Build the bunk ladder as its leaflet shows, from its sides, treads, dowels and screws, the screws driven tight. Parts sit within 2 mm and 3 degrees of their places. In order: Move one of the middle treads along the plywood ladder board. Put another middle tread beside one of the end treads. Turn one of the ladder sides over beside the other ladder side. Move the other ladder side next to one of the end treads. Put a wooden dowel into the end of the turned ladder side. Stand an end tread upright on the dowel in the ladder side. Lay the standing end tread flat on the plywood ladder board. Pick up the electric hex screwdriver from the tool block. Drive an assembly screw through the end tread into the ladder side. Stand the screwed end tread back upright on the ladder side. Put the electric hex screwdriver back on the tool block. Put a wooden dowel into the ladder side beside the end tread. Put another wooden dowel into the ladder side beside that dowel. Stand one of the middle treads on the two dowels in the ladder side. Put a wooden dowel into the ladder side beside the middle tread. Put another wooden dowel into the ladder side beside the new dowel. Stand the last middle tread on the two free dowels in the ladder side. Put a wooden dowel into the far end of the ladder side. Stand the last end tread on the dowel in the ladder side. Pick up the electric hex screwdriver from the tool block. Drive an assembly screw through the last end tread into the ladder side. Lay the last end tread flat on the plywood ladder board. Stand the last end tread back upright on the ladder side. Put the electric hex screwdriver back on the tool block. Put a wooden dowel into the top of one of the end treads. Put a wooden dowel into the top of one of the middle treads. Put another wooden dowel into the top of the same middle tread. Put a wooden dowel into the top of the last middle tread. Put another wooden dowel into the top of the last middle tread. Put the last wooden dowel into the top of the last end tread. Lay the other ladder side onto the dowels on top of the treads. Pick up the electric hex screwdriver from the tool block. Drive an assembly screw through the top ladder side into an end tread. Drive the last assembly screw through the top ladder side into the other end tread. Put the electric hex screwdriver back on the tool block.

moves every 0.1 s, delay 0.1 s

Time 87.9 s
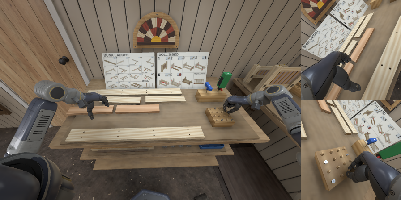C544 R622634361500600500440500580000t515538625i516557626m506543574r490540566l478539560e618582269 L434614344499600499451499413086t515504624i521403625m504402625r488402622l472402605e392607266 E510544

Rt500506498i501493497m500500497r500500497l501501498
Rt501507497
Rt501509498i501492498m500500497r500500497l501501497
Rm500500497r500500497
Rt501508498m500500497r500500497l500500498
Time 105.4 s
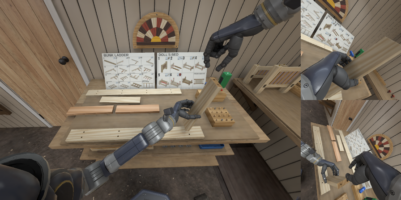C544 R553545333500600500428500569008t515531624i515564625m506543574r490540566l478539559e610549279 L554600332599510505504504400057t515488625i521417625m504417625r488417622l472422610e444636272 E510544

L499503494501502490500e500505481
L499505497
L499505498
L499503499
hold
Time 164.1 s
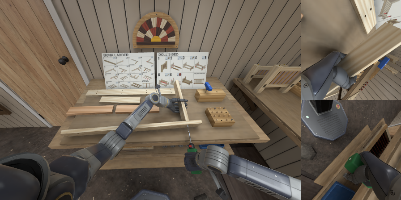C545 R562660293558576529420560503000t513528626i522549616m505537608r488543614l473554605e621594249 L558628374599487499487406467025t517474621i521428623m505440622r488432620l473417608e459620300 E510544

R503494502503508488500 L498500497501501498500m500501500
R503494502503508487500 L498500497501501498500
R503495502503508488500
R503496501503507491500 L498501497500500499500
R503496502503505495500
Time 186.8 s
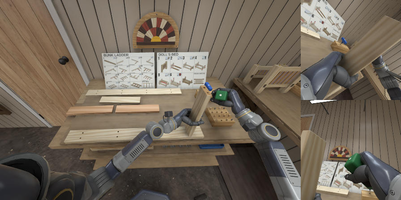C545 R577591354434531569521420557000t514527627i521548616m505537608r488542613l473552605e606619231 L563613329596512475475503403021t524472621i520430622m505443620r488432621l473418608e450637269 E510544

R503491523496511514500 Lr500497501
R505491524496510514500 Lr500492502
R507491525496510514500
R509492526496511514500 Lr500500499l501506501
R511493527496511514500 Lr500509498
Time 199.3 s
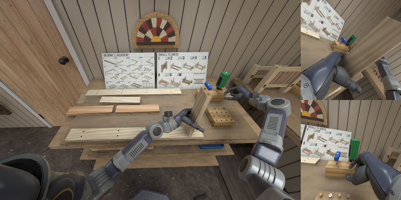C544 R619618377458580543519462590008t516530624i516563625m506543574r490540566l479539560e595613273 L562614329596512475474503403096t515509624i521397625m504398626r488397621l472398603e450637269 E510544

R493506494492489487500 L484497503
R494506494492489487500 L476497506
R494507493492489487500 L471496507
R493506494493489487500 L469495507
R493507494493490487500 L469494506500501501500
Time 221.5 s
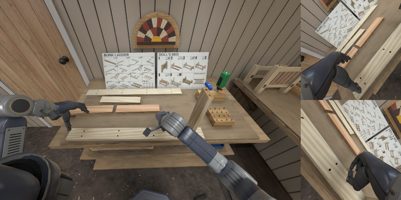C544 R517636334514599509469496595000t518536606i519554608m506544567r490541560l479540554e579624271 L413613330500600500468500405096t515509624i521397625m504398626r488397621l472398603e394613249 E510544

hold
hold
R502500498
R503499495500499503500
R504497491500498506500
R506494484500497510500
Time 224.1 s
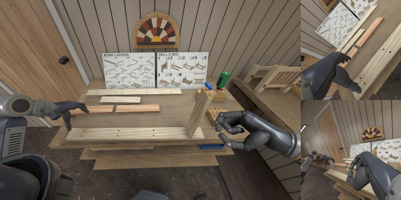C544 R548566288410543502486466593000t518536606i519554608m506544565r490542558l478541552e600625235 L412613330500600500468500405096t515509624i521397625m504398626r488397621l472398603e394613249 E510544

R522459512495508516500
R520465517495509516500e517485503
R518470521495510515500e513488502
R515477525496512514500e506493503
R511484527497512514500e500499504
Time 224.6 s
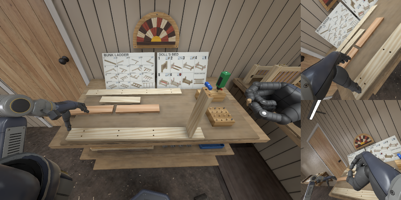C544 R559546298403518515510475596000t518536606i519554608m506544565r490542558l478541552e608618237 L412613330499600500468500405096t515509624i521397625m504398626r488397621l472398603e394613249 E510544

R507492529497512514500
R504499530497513513500
R500506531498514513500
R497512531499514513500
R493519531499513513500
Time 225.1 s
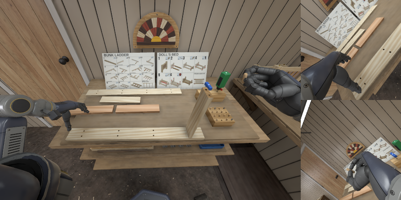C544 R561544318409492540540487590000t518536606i519554608m506544565r490542558l478541552e601624239 L412613330499600500468500405096t515509624i521397625m504398626r488397621l472398603e394613249 E510544

R490525531499513513500
R487529530499513513500
R486531527500512512500
R489528520500509509500
R493523512499506505500
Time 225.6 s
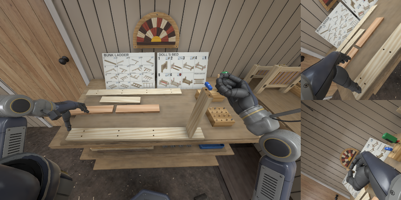C544 R556557333422474557559498581000t518536606i519554608m506544565r490542558l478541552e576637237 L412613330499600500468500405096t515509624i521397625m504398626r488397621l472398603e394613249 E510544

R498515505499503502500
R501509501500501501500
hold
hold
hold
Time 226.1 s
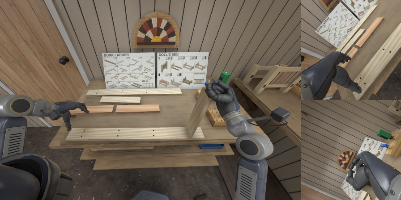C544 R555563335425472560562500578000t518536606i519554608m506544565r490542558l478541552e570638234 L412613330500600500468500405096t515509624i521397625m504398626r488397621l472398603e394613249 E510544

R500501498502500503500
R501503497505500505500
R501505497
R501505498
R501505499t499503499i500495497
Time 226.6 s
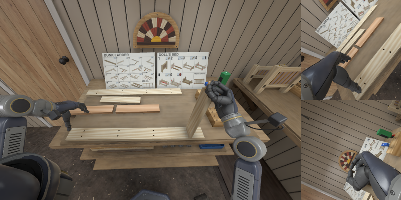C544 R555564335426466558562500578000t518536606i519554608m506544565r490542558l478541552e565639231 L413613330500600500468500405096t515509624i521397625m504398626r488397621l472398603e394613249 E510544

R501506500500500501500t499504499
R501506500i501495497
R501506501
hold
hold
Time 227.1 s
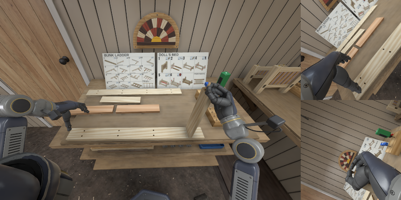C544 R555566335427466559562501578000t521535607i519553608m506544565r490542558l478541552e563640231 L413613330500600500468500405096t515509624i521397625m504398626r488397621l472398603e395613250 E510544

hold
R501498500
R500494499
R500491499
R501489499
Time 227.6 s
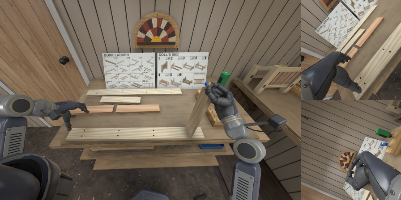C544 R555564334426466559562501578000t518535608i519553608m506544565r490542558l478541552e565639231 L412613330500600500468500405096t515509624i521397625m504398626r488397621l472398603e394613249 E510544

R501489498t498503498i500497499
R500490497i500498499m500500502r500500501l501500501e514498505
R500493498r500499502e510498503
Rm500500503l500500502
Rt500503498
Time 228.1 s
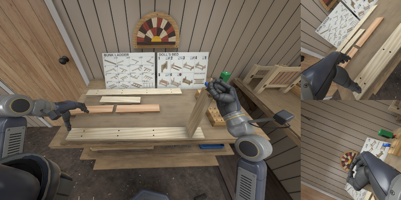C544 R555560334426466558562500578000t517536607i519554608m506544566r490542559l479541553e570638234 L412613330500600500468500405096t515509624i521397625m504398626r488397621l472398603e394613249 E510544

hold
hold
R501498497i501496498
R502496496
R505493493500499499500i501497498
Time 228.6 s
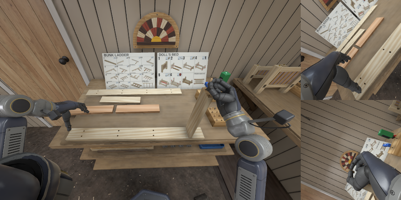C544 R555559334426466558562500578000t517536607i519554608m506544568r490541560l478541554e570638234 L412613330500600500468500405096t515509624i521397625m504398626r488397621l472398603e394613249 E510544

R508492492499497499500
R511495495498492498500
R514498500497488497500
R517498506496485496500
R517497510496484495500
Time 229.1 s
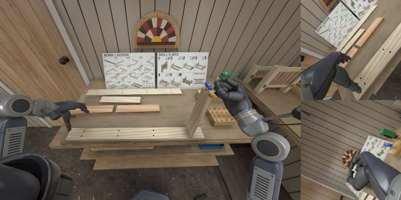C544 R560557332418471549551501586000t517536607i519554608m506544568r490541560l478541554e585634237 L412613330500600500468500405096t515509624i521397625m504398626r488397621l472398603e394613249 E510544

R513497511496483495500
R505499509496483495500
R492503503497484496500
R481508498497486497500
R478511496498489499500e501499503
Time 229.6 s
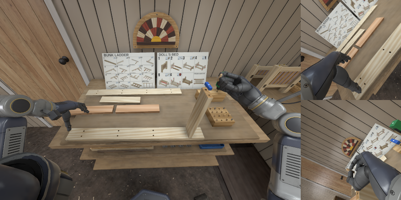C544 R561558336404481523523504597000t517536607i519554608m506544568r490541560l478541554e598625245 L412613330499600500468500405096t515509624i521397625m504398626r488397621l472398603e394613249 E510544

R481512496499493500500
R489510497499497500500
R495506498
R499503499
hold
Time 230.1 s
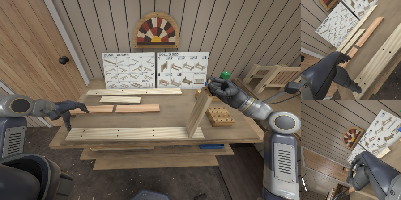C544 R554563334403483515514506599000t517536607i519554608m506544568r490541560l478541554e597626244 L412613330500600500468500405096t515509624i521397625m504398626r488397621l472398603e394613249 E510544

hold
hold
R501501498500500503500
R502503498500500505500t501503499r500500501l501499500
R502504499
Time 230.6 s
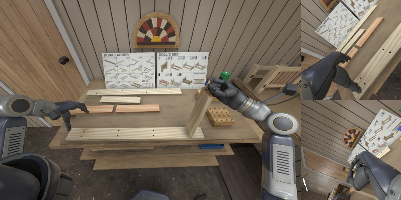C544 R554564334404478515514507599000t517536607i519554608m506544568r490541560l478540555e595628243 L412613330500600500468500405096t515509624i521397625m504398626r488397621l472398603e394613249 E510544

R501504499500500501500
R500504499
R500504499
R500504499
R500503498
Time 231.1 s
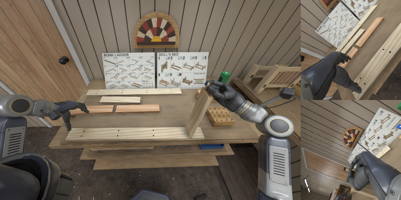C544 R554566335404478515514507599000t517536607i519554608m506544568r490541561l479540555e593629242 L412613330500600500468500405096t515509624i521397625m504398626r488397621l472398603e394613249 E510544

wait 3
Rt501502499i500499499
Rt499500500i500500501
Rt500498500i500502500
R501500499t500497500i500503500
Rt500495500i500505499
Rt500491500i499510500m500500502r500500501l500500501
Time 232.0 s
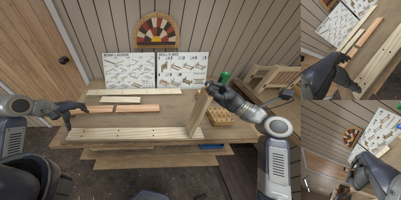C544 R554567334404478515514507599003t518533607i519557608m506544568r490541561l479540555e592629242 L412613330500600500468500405096t515509624i521397625m504398626r488397621l472398603e394613249 E510544

Rt499490500m500499504r500500502l500500502
Rt499492501i498506500m500499505r500500503
Rt500498500l500500502
Rm500500503r500500502l500500502
Rt500502499r500500502
Rl500500502
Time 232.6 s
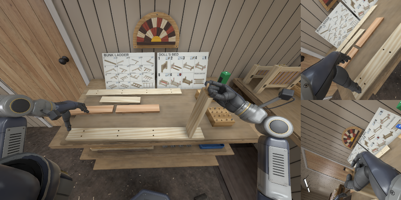C544 R554567334404478515514507599014t517525607i517565608m506543574r490541565l478540558e592629242 L412613330500600500468500405096t515509624i521397625m504398626r488397621l472398603e394613249 E510544

hold
Rt500501500r500499501
Rl501499501
hold
R502500499
R505500498
R509499497
R513497497
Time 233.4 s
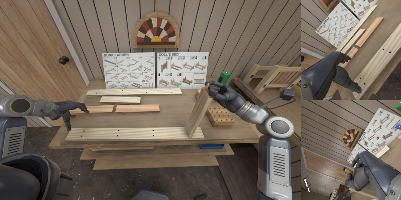C544 R556567334404478515514507599013t517526607i517565608m506543574r490540566l479539560e593629242 L412613330500600500468500405096t515509624i521397625m504398626r488397621l472398603e394613249 E510544

R515493497t500502500
R515487496
R515479496
R514473496
R513471497
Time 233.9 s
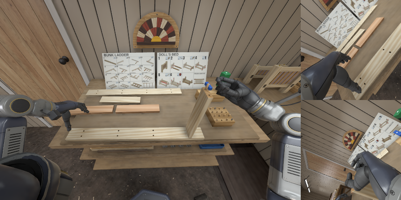C544 R564558333404478515514507599011t518528607i517565608m506543574r490540566l479539560e599624244 L412613330500600500468500405096t515509624i521397625m504398626r488397621l472398603e394613249 E510544

R512471497e521481507
R510476497e517484504
R507484498
R504492498
R501496498
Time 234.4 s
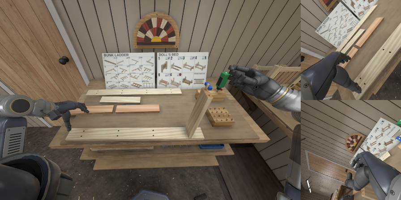C544 R569548332404478515514508599011t518528607i517565608m506543574r490540566l479539560e607617247 L412613330499600500468500405096t515509624i521397625m504398626r488397621l472398603e394613249 E510544

hold
hold
R500500499
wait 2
Rt500499501i500502502
Rt500494509i498509511
Rt501479517i497524517
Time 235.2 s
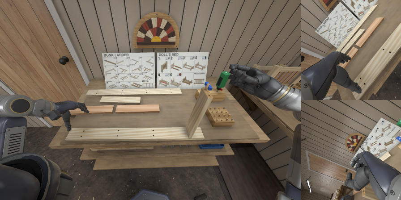C544 R569548332404478515514507599014t518527609i517568612m506543574r490540566l479539560e607617247 L412613330499600500468500405096t515509624i521397625m504398626r488397621l472398603e394613249 E510544

Rt500468516i498532514
Rt498467507i500526505
Rt497480500i501517498
Rt498490498
hold
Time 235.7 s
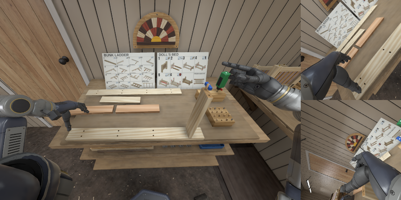C544 R569548332404478515514507599069t515488623i515602625m506543574r490540566l479539560e607617247 L412613330499600500468500405096t515509624i521397625m504398626r488397621l472398603e394613249 E510544

hold
Ri500504499
hold
hold
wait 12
R500499499501499498500t500506502i500498501
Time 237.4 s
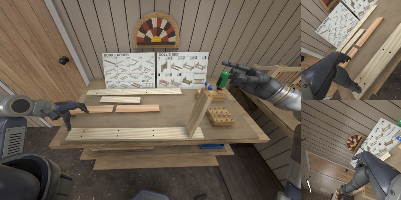C544 R569548332404478515514507599071t515488623i515605624m506543574r490540566l479539560e607617247 L412613330499600500468500405096t515509624i521397625m504398626r488397621l472398603e394613249 E510544

R500499499501499495500t500517502i500490502
R499499500502498490500i500489501
R499499500503496485500i500488500
R498499500503495483500t500508499i500494499
R498499500503495483500t500510499i500491499
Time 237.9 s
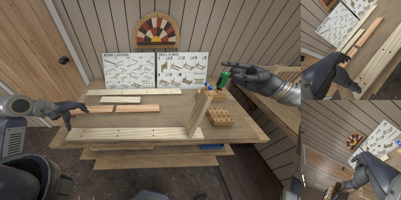C544 R568548332400498509509501600046t516506625i515590625m506543574r490540566l479539560e612610250 L412613330499600500468500405096t515509624i521397625m504398626r488397621l472398603e394613249 E510544

R498498499503496483500t500512500i500488500
R498498499504496482500t500512500i500488500
R498498499504495482500t500510500i500488500e513474508
R497498499504495482500t500508500i500488500
R497498499503495483500t500508500i500488500
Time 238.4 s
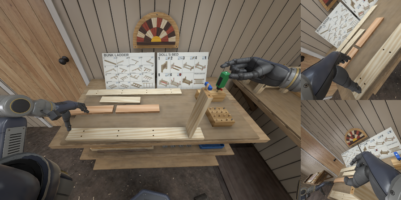C544 R567549332404527502500494600023t515521624i515575625m506543574r490540566l479539560e619597255 L412613330499600500468500405096t515509624i521397625m504398626r488397621l472398603e394613249 E510544

R496499500503495483500t500508500i500493500
R496499500504496482500t500503499i500496499m500500499l500500499
R496499499504496482500t500501500i500497500m500501500
R496499499503495483500t500501500i500498500m500501500
R496499500503495483500t500505499i500494499m500500499r500500498l500501499
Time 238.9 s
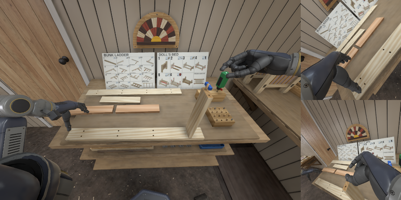C544 R566550332418557497488489599012t515528624i515565625m506544574r491540566l479539559e622584261 L412613330499600500468500405096t515509624i521397625m504398626r488397621l472398603e394613249 E510544

R495499500504495482500t499500500i500499500m500500501r499500500l500500501e503474507
R494500499504495482500t500504499i500496499m500500499r500500499l500500499e502473507
R494501499504495483500t500500501i500501501m500500501r500500501l500500501e500475508
R494501499504495483500t500502500i500498500m500500499
R493501499503495483500t500499501i500502501m500500501
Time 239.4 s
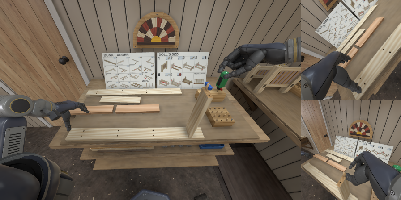C544 R564551333442581494475489596007t515531624i516562625m507544574r490540565l479539559e622571264 L412613330499600500468500405096t515509624i521397625m504398626r488397621l472398603e394613249 E510544

R492502499503495482500
R491503500504495482500
R491504500504495483500
R490504499503495483500
R490505499503496483500
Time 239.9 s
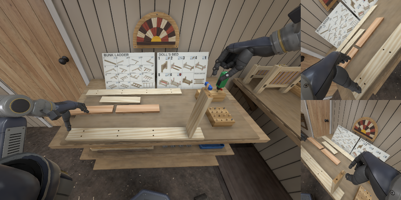C544 R560553333472596496463493593009t515530625i516563626m507544574r490540566l479539560e620560269 L412613330499600500468500405096t515509624i521397625m504398626r488397621l472398603e394613249 E510544

R489506499503496483500e495480505
R489506499503496485500
R491504499503497489500
R495502499502498493500
R499501499
